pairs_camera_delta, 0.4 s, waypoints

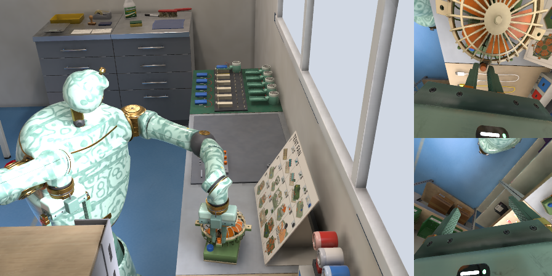R -377 247 1261, 3 86 50, 63 -41 66, 110. L 37 315 1435, 4 86 51, 98 6 -18, 21. Base. Camera 1113, -3 -86 -50

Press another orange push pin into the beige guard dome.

R: position x=+0 y=+0 z=+0 | L: position x=+0 y=-2 z=-2 rotation rx=-0.1 ry=+0.1 rz=+0.0 grip=+3 | base forward=+0 left=+0 turn_left=+0.0
